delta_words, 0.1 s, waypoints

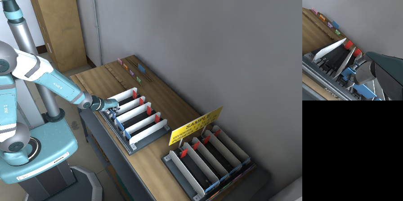R -145 846 714, 9 99 8, 81 -12 58, 0, tips 15 40 123, 24 52 125, 7 52 125. Base. Camera 948, 5 72 70, 100 -7 0

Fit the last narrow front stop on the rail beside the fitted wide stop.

R left 1 down 8 near 1 tipnear 1t502517493i498491497m499490495 B500500500
